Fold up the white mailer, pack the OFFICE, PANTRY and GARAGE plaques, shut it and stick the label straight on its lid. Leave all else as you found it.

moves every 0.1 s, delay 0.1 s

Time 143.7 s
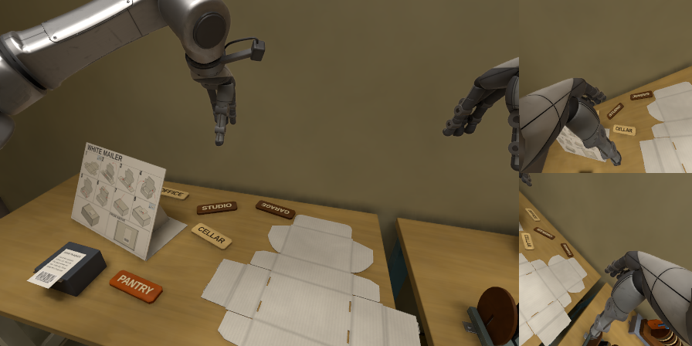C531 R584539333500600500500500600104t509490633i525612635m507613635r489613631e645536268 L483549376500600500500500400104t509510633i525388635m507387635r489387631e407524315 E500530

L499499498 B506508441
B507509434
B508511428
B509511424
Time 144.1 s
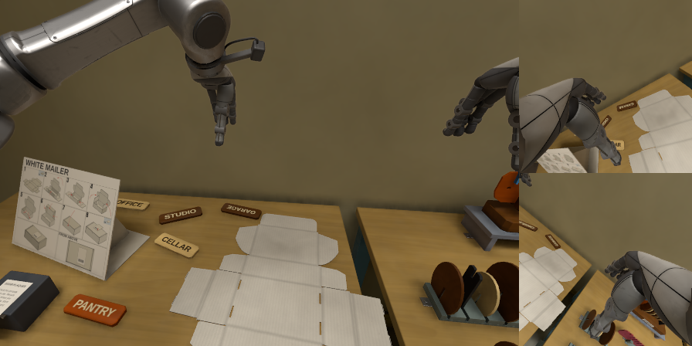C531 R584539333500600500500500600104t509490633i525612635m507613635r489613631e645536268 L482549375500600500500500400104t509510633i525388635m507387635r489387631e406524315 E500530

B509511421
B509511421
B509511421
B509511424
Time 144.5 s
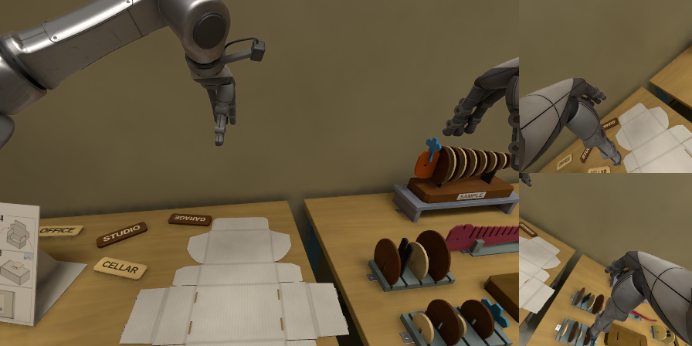C531 R584539333500600500500500600104t509490633i525612635m507613635r489613631e645536268 L482550375500600500500500400104t509510633i525388635m507387635r489387631e406524315 E500530

B508510428
B507509434
B506508442
B505507452
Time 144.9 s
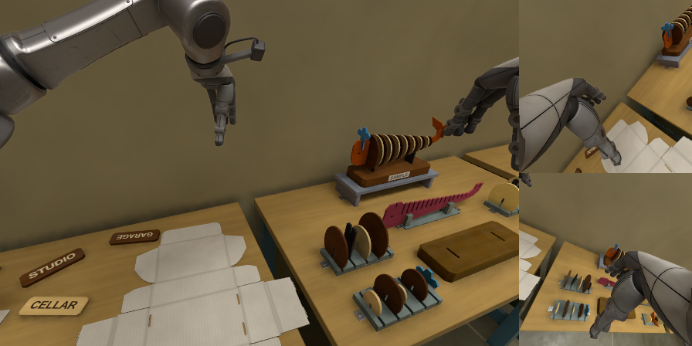C531 R584539333500600500500500600104t509490633i525612635m507613635r489613631e645536268 L482549375500600500500500400104t509510633i525388635m507387635r489387631e406524315 E500530

B504506462
B503504472
B502503484
hold
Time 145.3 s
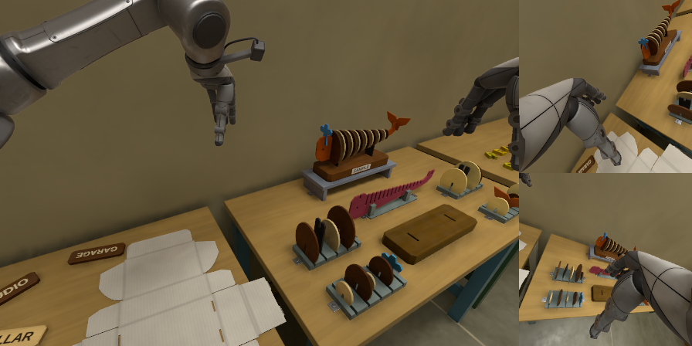C531 R584539333500600500500500600104t509490633i525612635m507613635r489613631e644536268 L482549375500600500500500400104t509510633i525388635m507387635r489387631e406524315 E500530

hold
hold
hold
hold
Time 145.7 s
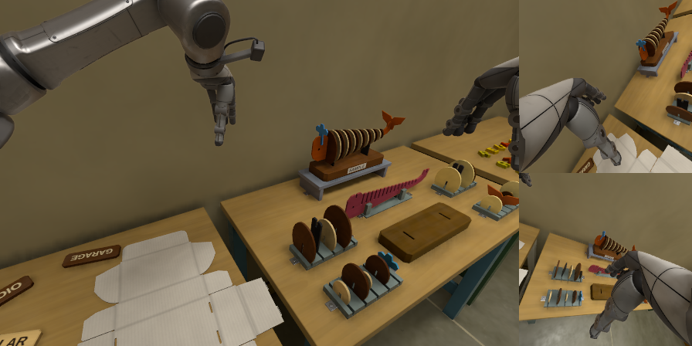C531 R584539333500600500500500600104t509490633i525612635m507613635r489613631e645536268 L482549375500600500500500400104t509510633i525388635m507387635r489387631e406524315 E500530

E505506
E525526
E553555
E576579
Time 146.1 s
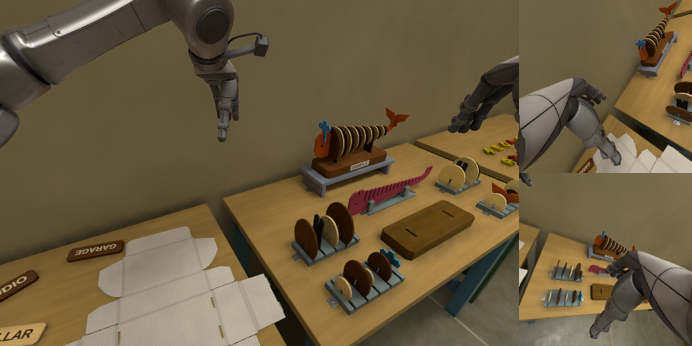C533 R587539331500600500503500600104t509490633i525612635m507613635r489613631e646535265 L486549376500600500498500400104t509510633i525388635m507387635r489387631e408523318 E501532

E580584
E562565
hold
hold
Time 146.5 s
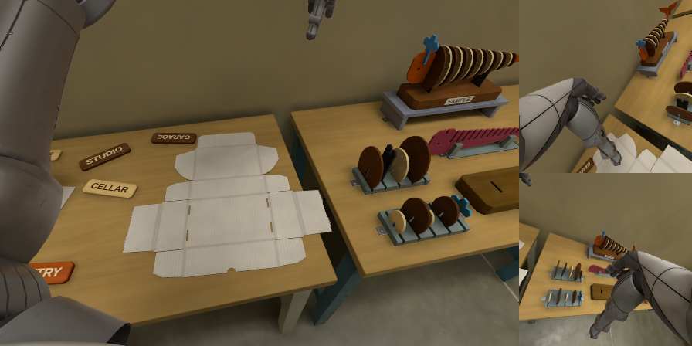C551 R616530304500600500533500595104t509490633i525612635m507613635r489613631e652527223 L533540377500600500468500405104t509510633i525388635m507387635r489387631e442515344 E519550

hold
hold
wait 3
Li499500500m500502500
Li497500500m499521498r499511501
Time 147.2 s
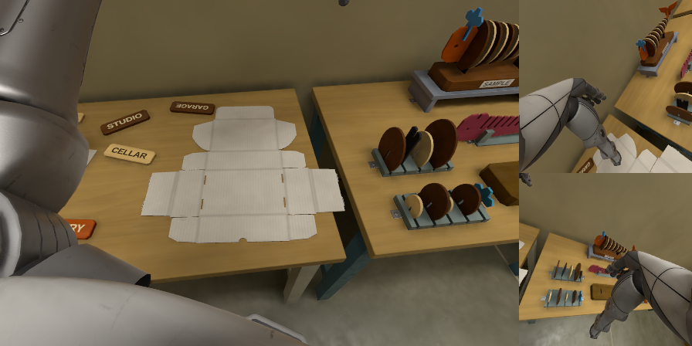C554 R620529298500600500538500593104t509490633i525612635m507613635r489613631e652526215 L542539376500600500463500407104t509510633i525388635m507387635r489387631e448513348 E522554

Li494500500m498547484r499545493
Li493500500m500557458r500563468
Lm501539455r501551444
Lm502515469r502522452
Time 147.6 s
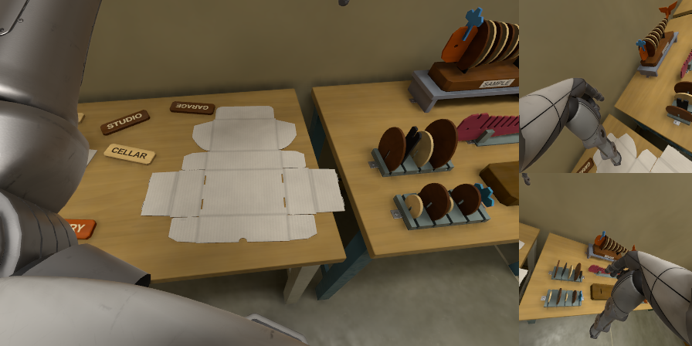C554 R620529298500600500538500593104t509490633i525612635m507613635r489613631e652526215 L542539376500600500463500407077t509510633i518388634m505446604r488446610e448513348 E522554

hold
Lm500501493r500499492
Lm500500495
Ri499500500m500498500 Lr500500499
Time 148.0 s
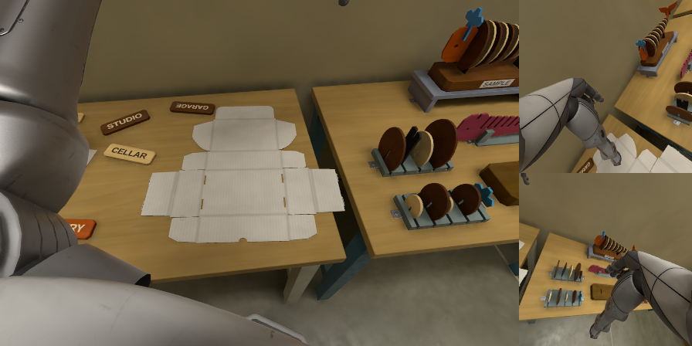C554 R620529298500600500538500593104t509490633i525612635m507613635r489613631e652526215 L542539376500600500463500407073t509510633i517389635m506453582r489456572e448513348 E522554

Ri497500500m499479498r499489501
Ri494500500m498453484r499455493
Ri493500500m500443458r500438468
Rm501461455r501449444
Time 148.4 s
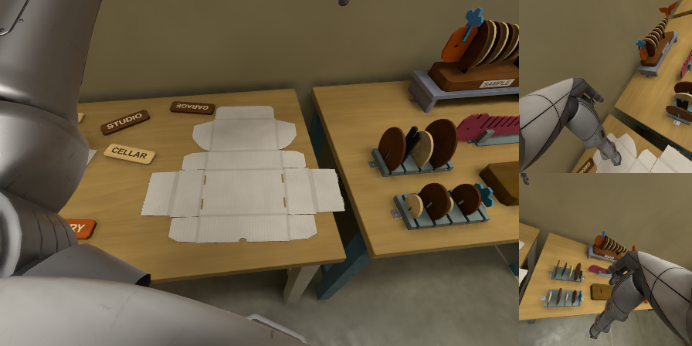C554 R620529298500600500538500593087t509490633i520612635m505574625r487579628e652526215 L542539376500600500463500407073t509510633i517389635m507453580r489457572e448513348 E522554

Rm502485469r502478452
Rr501496475
Rm500499493r500500492
hold
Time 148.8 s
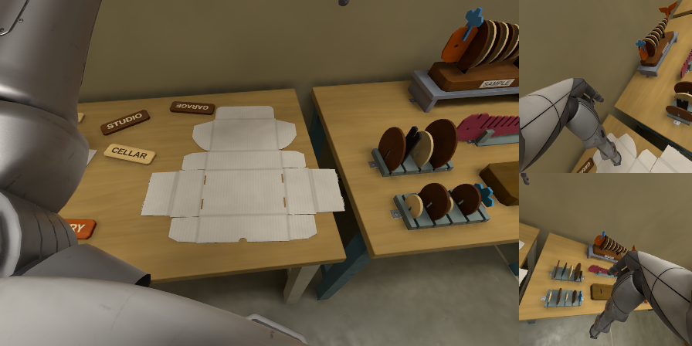C554 R620529298500600500538500593073t509490633i517611635m507547584r489543573e652526215 L542539376500600500463500407073t509510633i517389635m507453580r489457572e448513348 E522554

Rm500500497 L499500499
L501503496498501498500
L504507491495502496500
L508511485492504493500e499514504
